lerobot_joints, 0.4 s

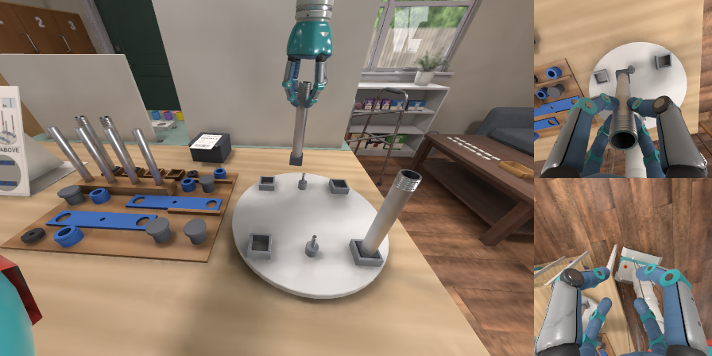R joints 92 108 -80 131 -69 88 71, 299 -401 1141, 0 0 -100, -87 49 0, 46, tips 0 -30 123, 30 0 123, 0 30 123, -30 0 123. L joints 88 46 -81 79 -83 83 19, 536 196 1037, 0 1 -100, 85 -53 0, 18, tips 0 16 122, 15 0 122, 0 -16 122, -16 0 122. Torso joints 519. Base. Head 32 36. Camera 150 46 1129, 69 43 -59, 53 -85 0
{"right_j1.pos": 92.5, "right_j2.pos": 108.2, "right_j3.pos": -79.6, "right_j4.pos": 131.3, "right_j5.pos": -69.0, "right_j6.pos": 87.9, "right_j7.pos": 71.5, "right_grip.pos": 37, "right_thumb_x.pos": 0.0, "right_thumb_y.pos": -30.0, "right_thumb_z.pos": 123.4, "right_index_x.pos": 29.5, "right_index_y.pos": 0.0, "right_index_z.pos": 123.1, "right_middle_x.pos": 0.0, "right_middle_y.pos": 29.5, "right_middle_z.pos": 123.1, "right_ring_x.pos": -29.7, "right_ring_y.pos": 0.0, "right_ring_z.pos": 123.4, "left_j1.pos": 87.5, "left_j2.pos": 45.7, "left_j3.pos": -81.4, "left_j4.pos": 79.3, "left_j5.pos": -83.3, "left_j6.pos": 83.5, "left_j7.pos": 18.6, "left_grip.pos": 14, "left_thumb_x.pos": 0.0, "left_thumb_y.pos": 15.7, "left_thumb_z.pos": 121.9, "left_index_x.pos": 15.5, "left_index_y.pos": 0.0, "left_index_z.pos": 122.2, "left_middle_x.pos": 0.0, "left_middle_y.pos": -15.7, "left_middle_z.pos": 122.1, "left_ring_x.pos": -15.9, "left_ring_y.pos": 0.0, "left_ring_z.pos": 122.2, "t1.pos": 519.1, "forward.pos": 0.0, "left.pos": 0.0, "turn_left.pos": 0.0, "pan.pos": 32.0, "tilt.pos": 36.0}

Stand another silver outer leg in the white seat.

{"right_j1.pos": 92.5, "right_j2.pos": 108.2, "right_j3.pos": -79.5, "right_j4.pos": 131.4, "right_j5.pos": -68.9, "right_j6.pos": 87.9, "right_j7.pos": 71.5, "right_grip.pos": 37, "right_thumb_x.pos": 0.0, "right_thumb_y.pos": -30.1, "right_thumb_z.pos": 123.4, "right_index_x.pos": 30.0, "right_index_y.pos": 0.0, "right_index_z.pos": 123.5, "right_middle_x.pos": 0.0, "right_middle_y.pos": 30.0, "right_middle_z.pos": 123.5, "right_ring_x.pos": -30.0, "right_ring_y.pos": 0.0, "right_ring_z.pos": 123.5, "left_j1.pos": 86.9, "left_j2.pos": 31.6, "left_j3.pos": -82.6, "left_j4.pos": 64.3, "left_j5.pos": -85.2, "left_j6.pos": 81.3, "left_j7.pos": 17.2, "left_grip.pos": 3, "left_thumb_x.pos": 0.0, "left_thumb_y.pos": -4.7, "left_thumb_z.pos": 109.2, "left_index_x.pos": -16.4, "left_index_y.pos": 0.0, "left_index_z.pos": 99.2, "left_middle_x.pos": 0.0, "left_middle_y.pos": 15.2, "left_middle_z.pos": 100.1, "left_ring_x.pos": 14.6, "left_ring_y.pos": 0.0, "left_ring_z.pos": 100.5, "t1.pos": 519.1, "forward.pos": 0.0, "left.pos": 0.0, "turn_left.pos": 0.0, "pan.pos": 32.0, "tilt.pos": 36.0}
